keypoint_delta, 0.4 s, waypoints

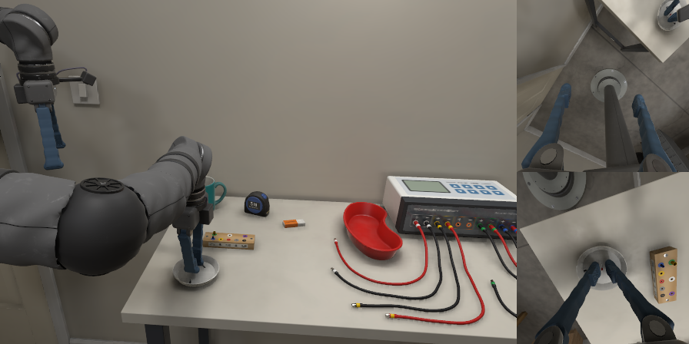R -134 501 648, 0 100 0, 19 0 98, 11. L -442 272 729, 0 100 0, 43 0 -90, 124. Camera 1347, 1 39 92, 100 -2 0

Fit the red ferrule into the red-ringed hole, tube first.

R500501499520500502481500497 L500500500
